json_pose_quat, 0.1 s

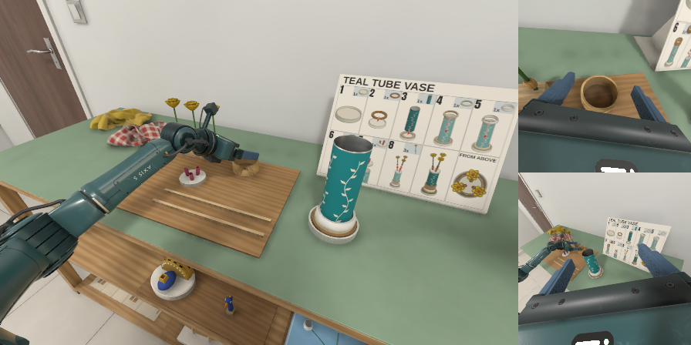R 341 -310 456, 83 48 -29, 51 -86 5, 110. L 689 222 83, 76 -43 -49, -49 -87 0, 98. Base. Head 14 34. Camera 115 22 417, 80 20 -56, 25 -97 0
{"right": {"position": [0.341, -0.310, 0.456], "rotation": [0.141, -0.770, -0.227, -0.579], "gripper": 0.110}, "left": {"position": [0.689, 0.222, 0.083], "rotation": [0.130, 0.835, -0.218, 0.488], "gripper": 0.098}, "base": [0.000, 0.000, 0.000], "head": [0.251, 0.600]}

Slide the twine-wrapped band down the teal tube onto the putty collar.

{"right": {"position": [0.342, -0.310, 0.456]}, "left": {"position": [0.693, 0.220, 0.063], "rotation": [0.128, 0.834, -0.217, 0.492]}}
